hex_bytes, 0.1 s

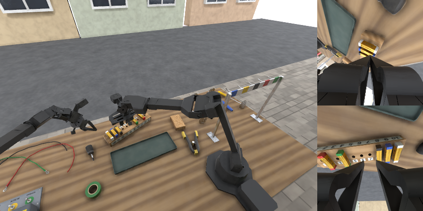R -188 561 519, -26 93 27, -76 -3 -64, 23. L -331 561 477, 59 78 20, -72 40 57, 0. Camera 1478, 0 64 76, 100 0 0

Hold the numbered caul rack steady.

7BE8888717F57A97B7A887E98548288A479A8CBFFF
